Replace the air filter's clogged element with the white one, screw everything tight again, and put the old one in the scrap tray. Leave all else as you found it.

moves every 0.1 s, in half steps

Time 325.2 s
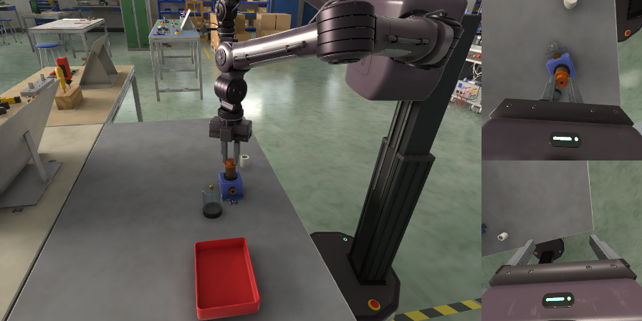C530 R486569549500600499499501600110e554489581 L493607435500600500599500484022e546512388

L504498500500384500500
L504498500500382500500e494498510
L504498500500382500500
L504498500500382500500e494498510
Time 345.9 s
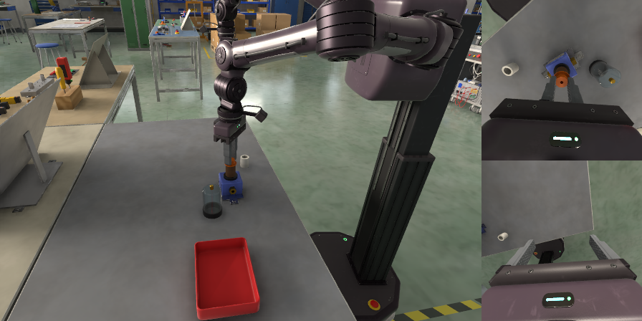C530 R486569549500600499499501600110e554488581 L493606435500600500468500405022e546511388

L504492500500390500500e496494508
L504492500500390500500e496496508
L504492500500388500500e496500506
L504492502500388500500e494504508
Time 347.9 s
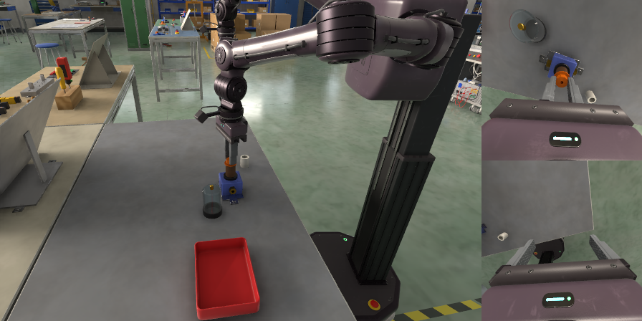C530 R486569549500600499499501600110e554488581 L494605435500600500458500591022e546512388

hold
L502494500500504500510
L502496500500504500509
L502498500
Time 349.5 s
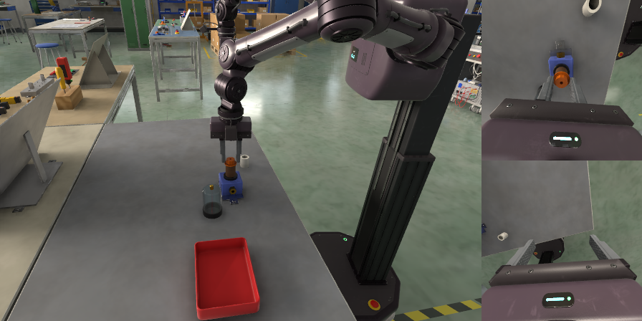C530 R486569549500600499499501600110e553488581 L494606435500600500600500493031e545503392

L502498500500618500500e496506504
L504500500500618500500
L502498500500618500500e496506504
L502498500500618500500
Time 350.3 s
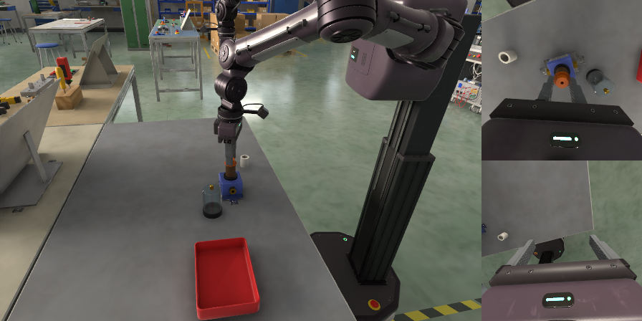C530 R486569549500600499499501600110e553488581 L494606435500600500482500402031e545503392

L502498498500618500500
L502500500500616500500e496504504
L502498500500610500500
L504500498500568500500
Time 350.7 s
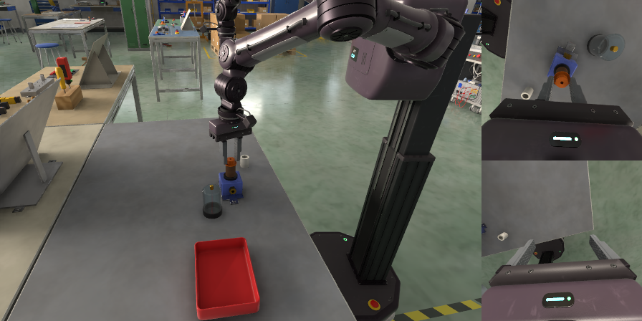C530 R486569549500600499499501600110e553488581 L494606435500600500410500456031e545502392

L502498500500524500500
hold
hold
L504498500502498500485
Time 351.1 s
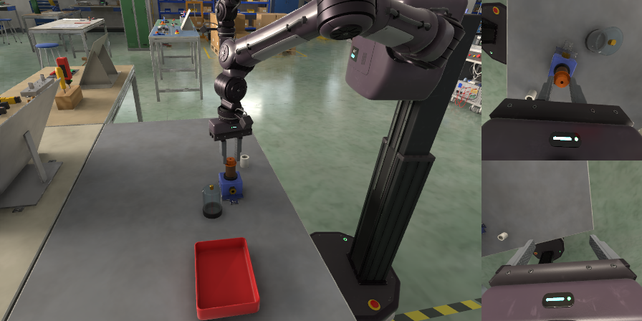C530 R486569549500600499499501600110e553488581 L494606435500600500408500460031e545502392

hold
L504500498500500500500
hold
L502498500
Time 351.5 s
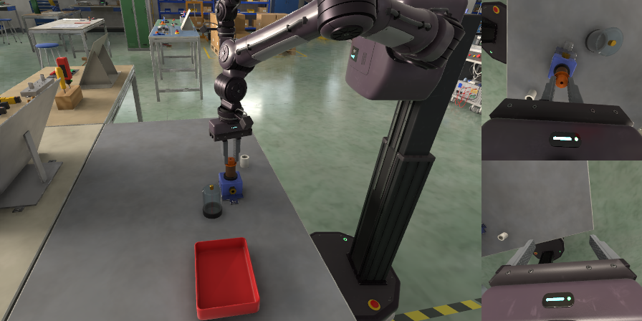C530 R486569549500600499499501600110e553488581 L494606435500600500408500460023e545502392

hold
L504498500500492500500
L504494500500456500500
L504492500500416500490
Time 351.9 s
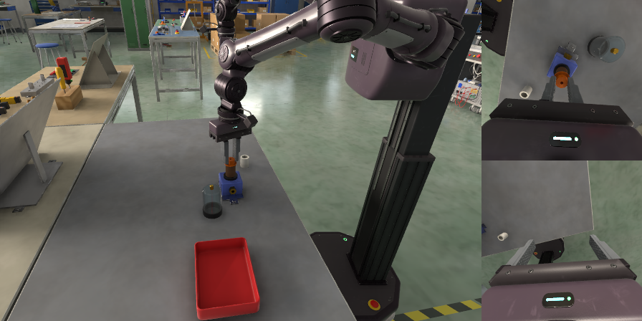C530 R486569549500600499499501600110e553488581 L494606435500600500415500447023e545503391

L504492500500396500500
L504492500500394500500
L502492500500394500500
L502492500500394500500
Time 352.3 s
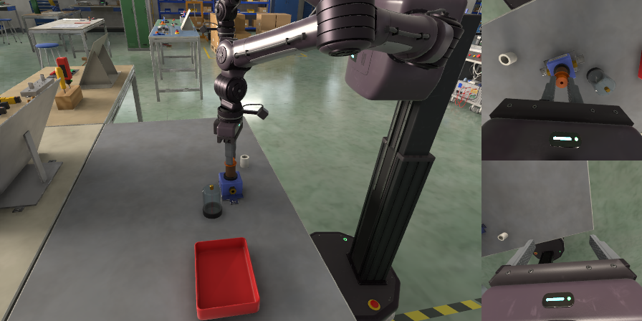C530 R486569549500600499499501600110e554488582 L494606435500600500488500401022e546508389

L502492500500394500500e496516502
L502492500500394500500e496502506
L502492500500394500500e498498504
L502492500500394500500e496496508
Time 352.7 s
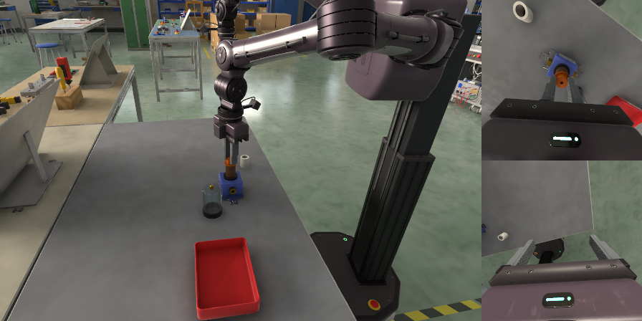C530 R486569549500600499499501600110e554488581 L494606435500600500563500423022e546510388

L504492500500394500500e494498510
L504492500500394500500e496500506
L504492500500394500500e494498510
L504492500500394500500e496502506
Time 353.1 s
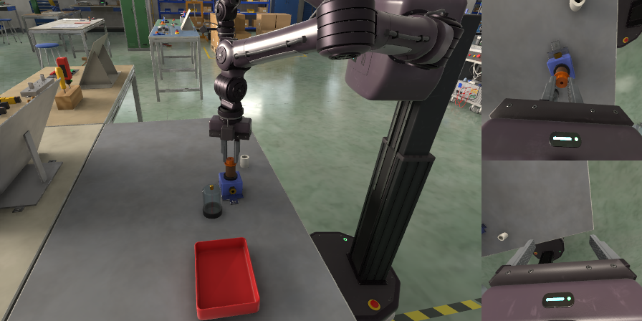C530 R486569549500600499499501600110e554488581 L494606435500600500598500483022e546510388

L504492500500394500500e496500506
L504492500500394500500e496502506
L504492500500394500500e494498510
L504490500500392500500e496502506
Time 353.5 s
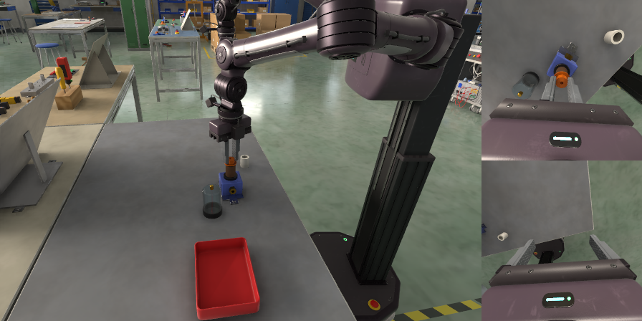C530 R486569549500600499499501600110e554488581 L493605435500600500581500559022e546510388

L504492500500394500500e494498510
L504502498500402498500e494500510
L502502500500438500500
L502500498500478500500
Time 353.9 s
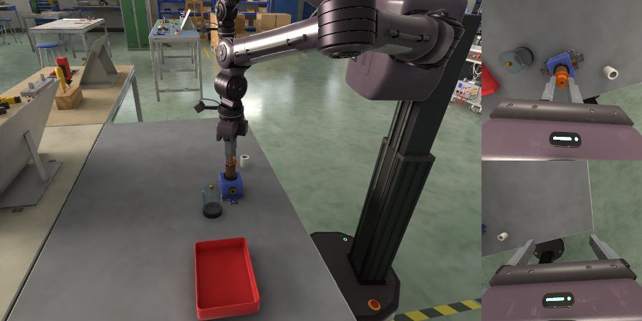C530 R486569549500600499499501600110e553488581 L494605435500600500525500597022e546509388

L502498498
hold
L504496500
L502484502
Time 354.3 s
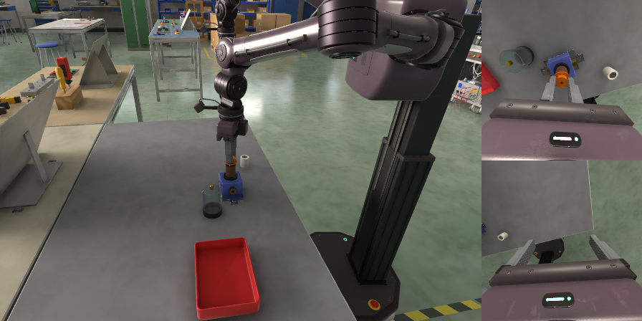C530 R487569549500600499499501600110e553488581 L494604435500600500525500597022e546509388

L498472504500504500500
L490470514500512500500
L478476526500518500500e480478542
L460486544500520500500e469476570
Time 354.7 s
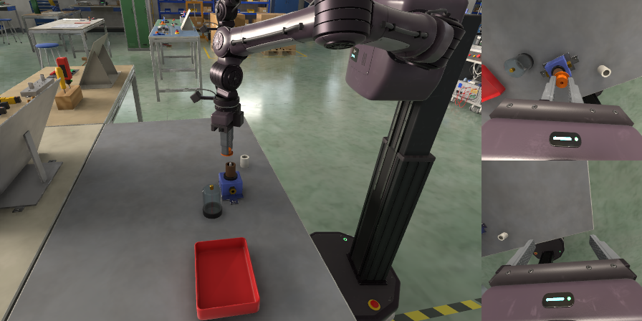C530 R487569549500600500499500600110e553488581 L489599439500600500535500594022e544506392

L445496559500520500500e461492590
L443510561500522500500
L449522555500522502500
L462540542500522502500
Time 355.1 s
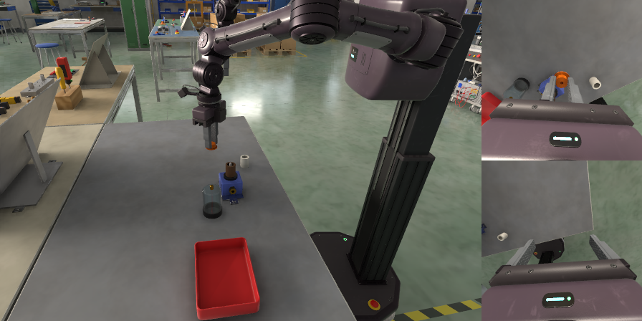C530 R486569550500600499499501600110e553488581 L478601451501600500548500588022e537507411

L474554530500520502500
L486574516500520502500
L494586506500522502500
L500582500500522502500
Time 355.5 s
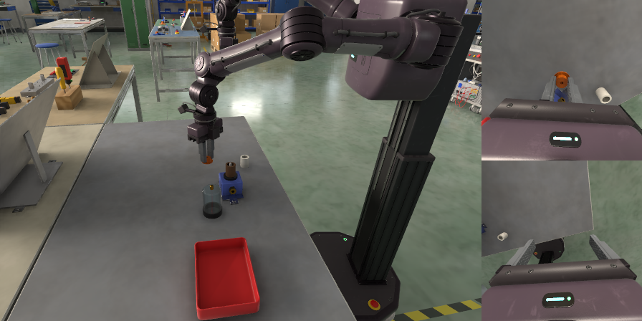C530 R487569550500600499499501600110e554488581 L474617456500600500562500579022e534517421

L502566498500520500500
L504546498500518500500
L504530498500514502500
L504516498
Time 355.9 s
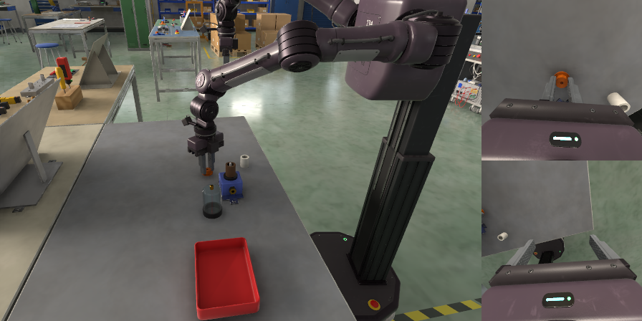C530 R486569550500600499499501600110e554488581 L474629456500600499572500569022e534524425

L504508496
L504502498
L504500498
hold
hold
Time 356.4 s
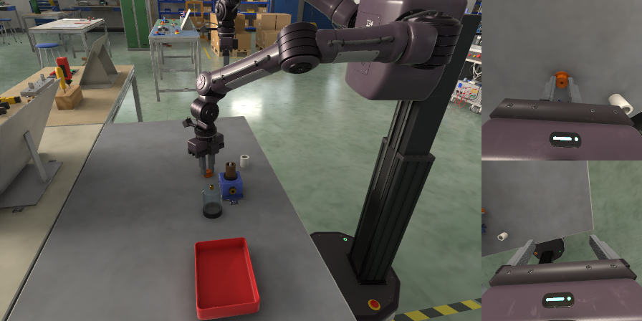C530 R486569550500600499499501600110e554488581 L474630456500600499572501569022e534525425

hold
hold
L504498496
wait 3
L504496498500500500524
hold
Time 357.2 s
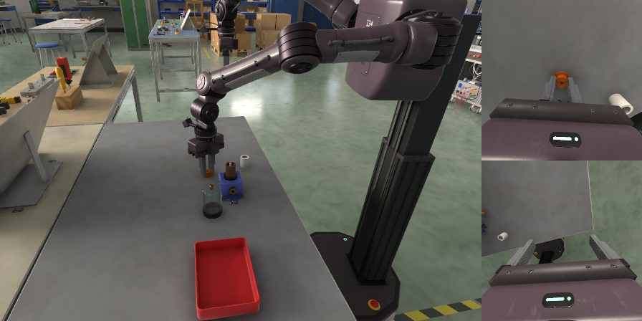C530 R486569550500600499499501600110e554488581 L474630456500600499572501569022e534525425

hold
hold
hold
L504494498
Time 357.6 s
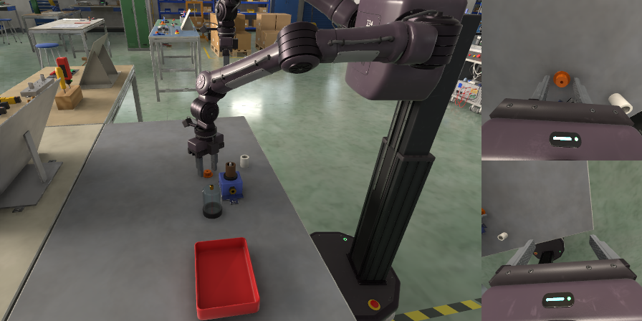C530 R486569550500600499499501600110e554488581 L474629456500600499572500569046e534524425

L504480498
L504460496
L506432496
L508412496
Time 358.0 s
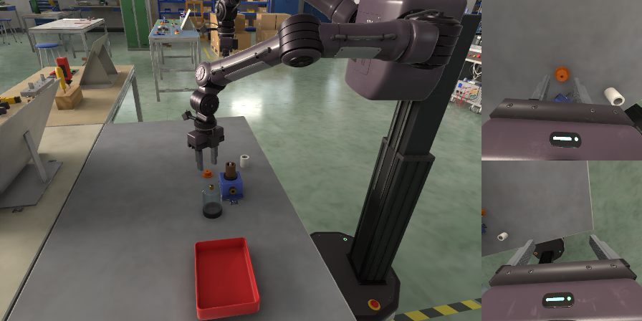C530 R486569550500600499499501600110e554488581 L474621456500600499572501569046e534519422

L514408488
L522420478
L534438466
L546456454
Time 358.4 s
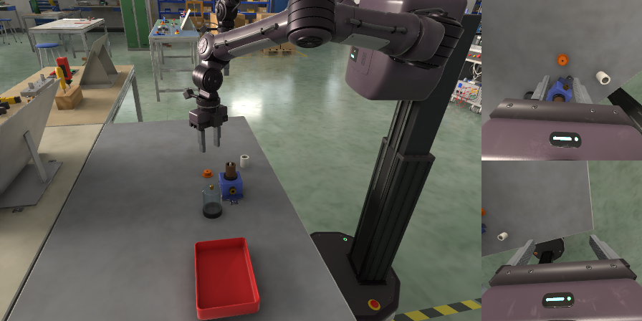C530 R486569550500600499499501600110e554488581 L478603452499600499572501569046e537508411

L557474441
L565490435
L557504441e529492438
L544518456
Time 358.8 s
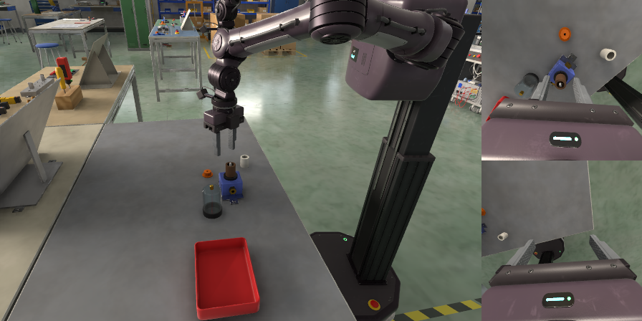C530 R487569549500600499499501600110e553488581 L490601439499600500572501569046e544504394

L528534474
L516546486
L508540494
L504530500
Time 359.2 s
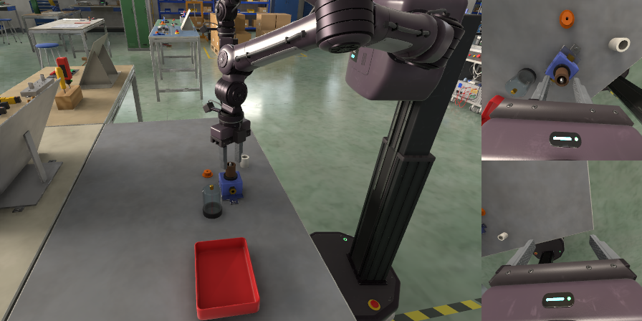C530 R486569549500600499499501600110e553488581 L494609435500600499572500569046e545508390

L502518500
L504510498
hold
L502500500
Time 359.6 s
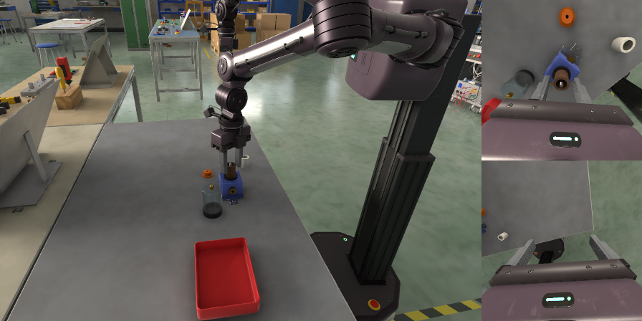C530 R486569549500600499499501600110e553488581 L494612435500600499572500569046e544509391

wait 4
L502498500
hold
hold
L502500500500500500479
hold
hold
hold
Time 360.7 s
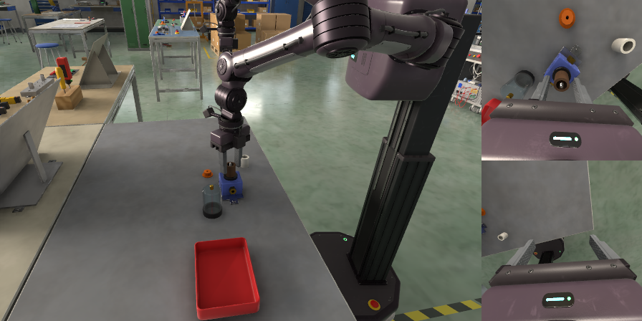C530 R486569549500600499499501600110e553488581 L494612435500600499572500569046e544509391

hold
hold
L502498500
hold
L502498500500500500495
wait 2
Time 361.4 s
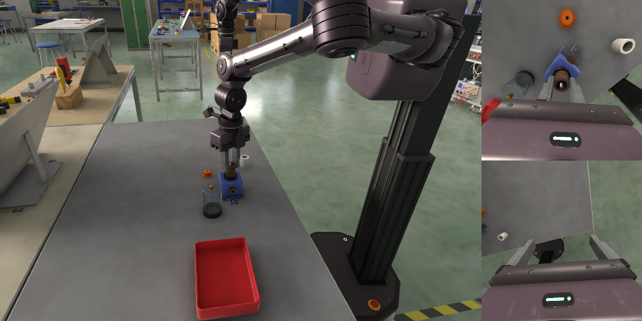C530 R486569549500600499499501600110e553488581 L494612435500600499572500569029e544509391

L504482500
L504462500
L502440498
L502426496e510464498
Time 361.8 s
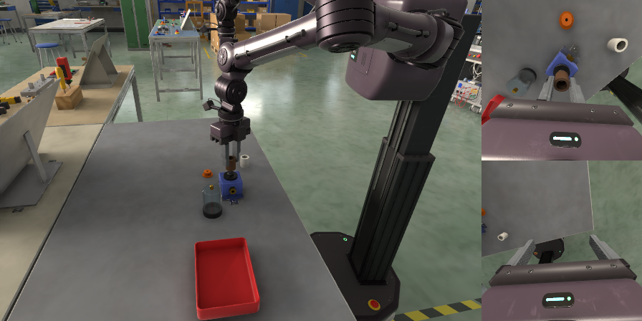C530 R486569549500600499499501600110e553488581 L494607435500600499572500569029e546506390

L504432486e512464496
L504450470e514476490
L502470450e518488480
L501484428e522496472
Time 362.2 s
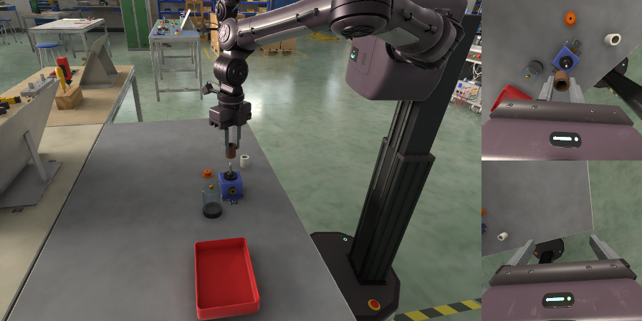C530 R487569550500600499499501600110e553488581 L494594429500600499572500569029e550500386

L499492404e530500462
L501498386e534506458
L501500378e534504462
L501500374500500500500e530502470
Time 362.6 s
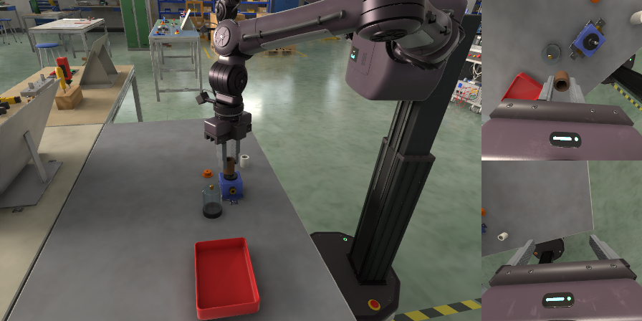C530 R486569549500600499499501600110e553488581 L493593405500600500572500569029e558500376

L501498378
L501498378
L501500380
L501502384
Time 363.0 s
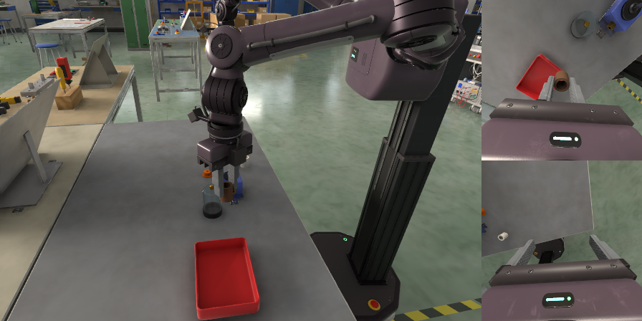C530 R486569549500600499499501600110e553488581 L492593378500600500572500569029e564502370

L501512396
L501526412
L501544432
L502558450e476548508
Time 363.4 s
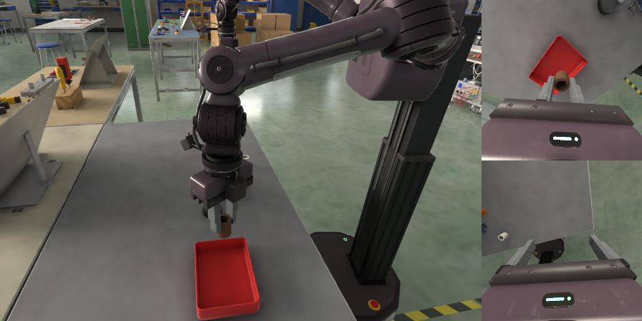C530 R487569549500600500499500600110e553488581 L492599358500600500572499569029e563506370

L502562468e478554508
L504560484e484550506
L502544496
L504528500
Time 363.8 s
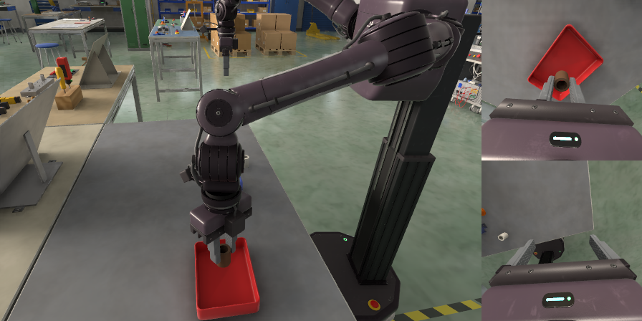C530 R486569549500600500499500600110e553488581 L492612352501600500572500569029e560516370

L502514502
L504508502
hold
hold
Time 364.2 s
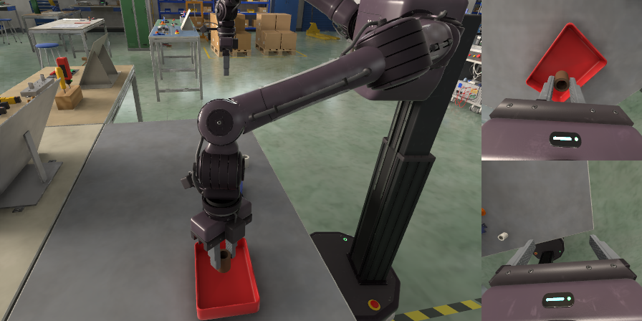C530 R486569549500600500499500600110e553488581 L492615352500600500572500569029e560518371

hold
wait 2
L504496506
hold
hold
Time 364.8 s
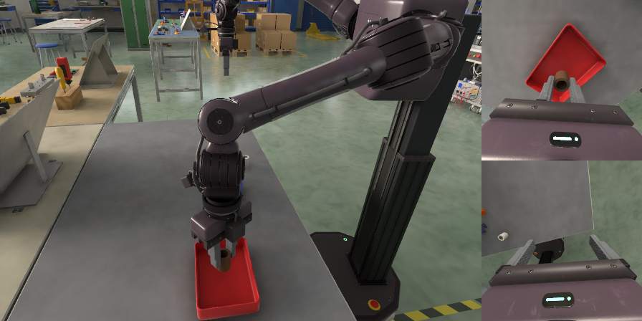C530 R486569549500600500499500600110e553488581 L492615353500600500572500569029e560517370

hold
L502510502
L502524502
L502534504e486534512
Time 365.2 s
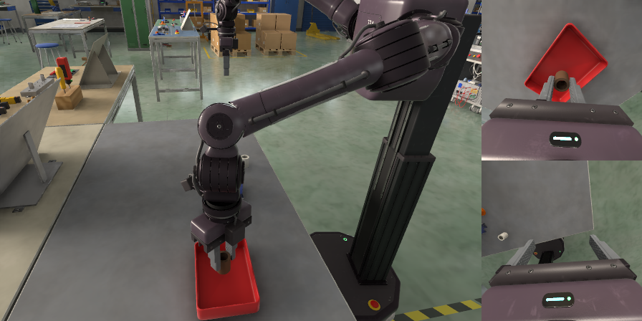C530 R487569549500600500499500600110e553488581 L492618353500600500572500569029e559519371

L504538502
L506532502
L502518502
L502510504
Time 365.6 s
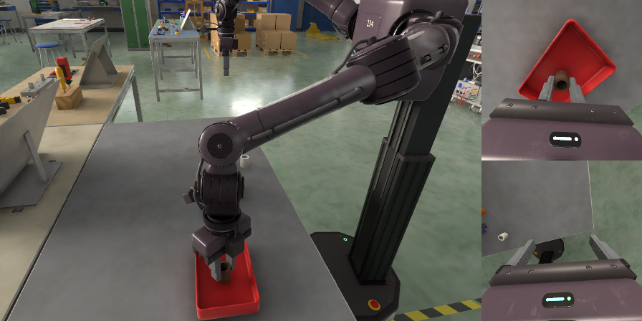C530 R486569549500600500499500600110e553488581 L492625353500600500572500569029e558524372

L504504504
L504502502
hold
hold
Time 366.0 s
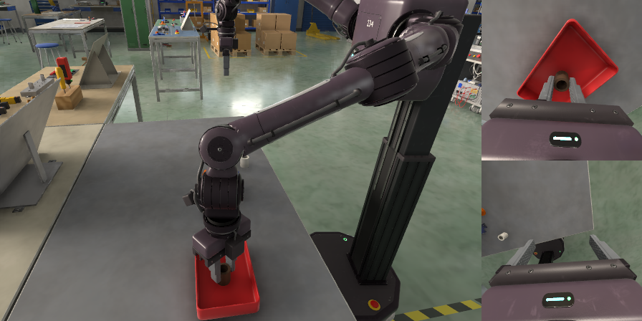C530 R487569549500600500499500600110e553488581 L492626353500600500572500569029e558525372

L504496502
L504496502500500500521
hold
L504496502
hold
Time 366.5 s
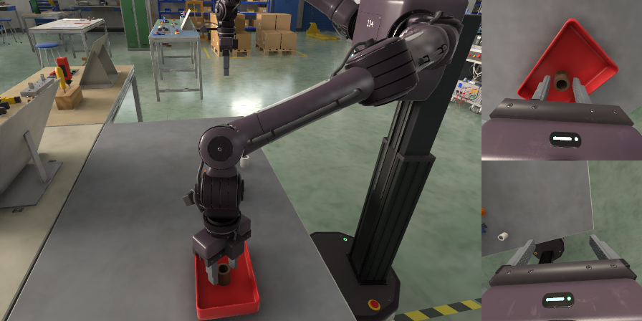C530 R486569549500600500499500600110e553488581 L492626353500600500572500569050e558525372

hold
hold
L504494502
L504478502
L502460504
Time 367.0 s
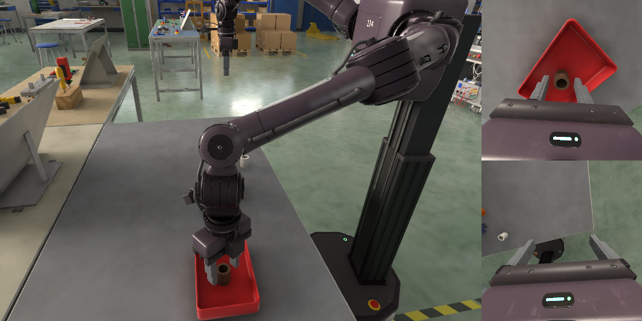C530 R486569549500600500499500600110e553488581 L492624353500600500572500569050e559524372

L502434508
L506416514
L508418528
L508432546
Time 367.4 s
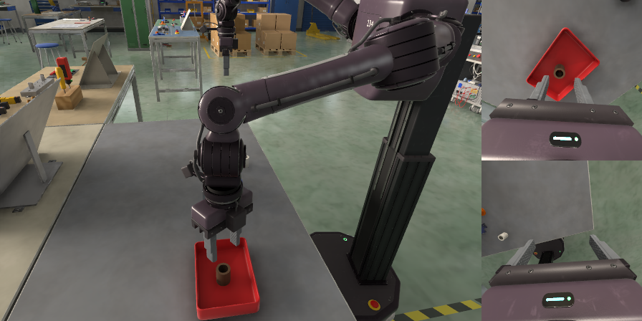C530 R487569549500600500499500600110e553488581 L492608356500600500572500569050e563516368

L509452566e506474498
L511470584
L513484608
L515494622e486488512
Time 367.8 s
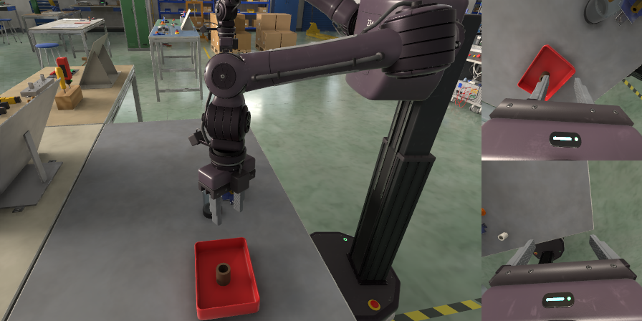C530 R486569549500600500499500600110e553488581 L494601374500600500572500569050e566512367

L517498628e480480518
L517496628
L517498628
L515500630e456486540
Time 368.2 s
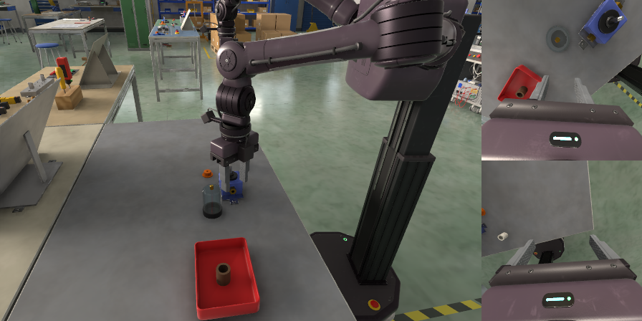C530 R487569549500600500499501600110e553488581 L497601402500600499572500569050e561510371

L515498628e450480550
L515496628e451492552
L517500628e449500559
L517500626e449498567
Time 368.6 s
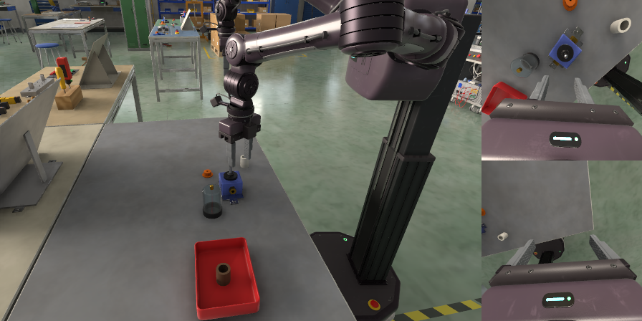C530 R486569549500600500499501600110e553488581 L500601426500600500572500569050e551507382

L515498626e449482583
L515500624e453488584
L513504616e459504580
L513514600e465516576
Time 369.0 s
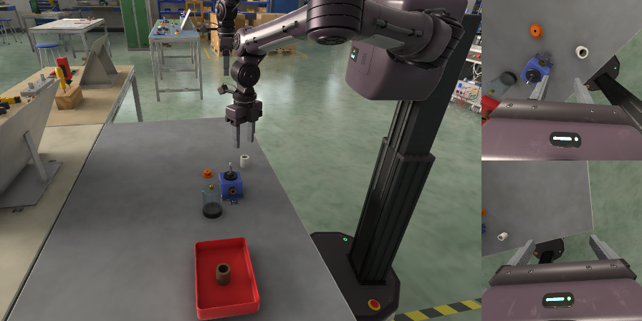C530 R486569550500600499499501600110e553488581 L503602457500600500572500569050e541505399

L511532578e473522564
L509546556
L506558536
L504562520
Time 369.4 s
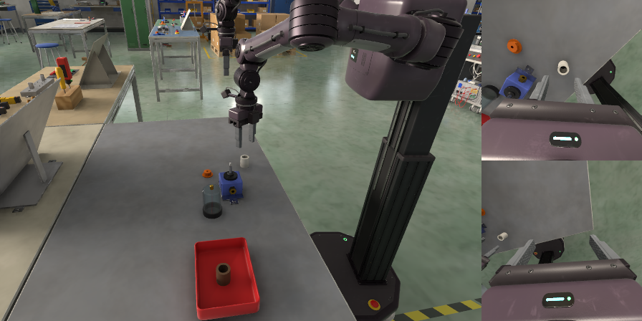C530 R486569550500600499499501600110e553489581 L505611471501600499572500569050e536511411

L504550508
L504532500
L502518498
L502510496
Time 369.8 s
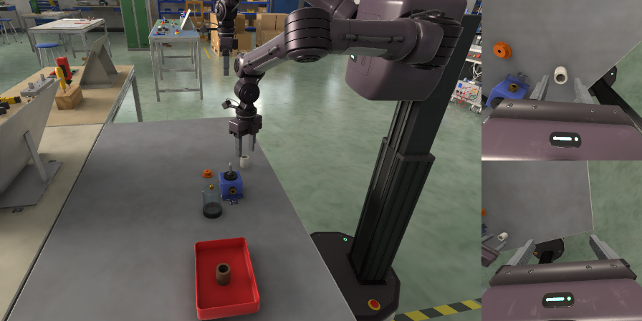C530 R486569549500600499499501600110e554489581 L505619472501600500572500569050e535517413

L502504498
L502500498
hold
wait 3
L502500494
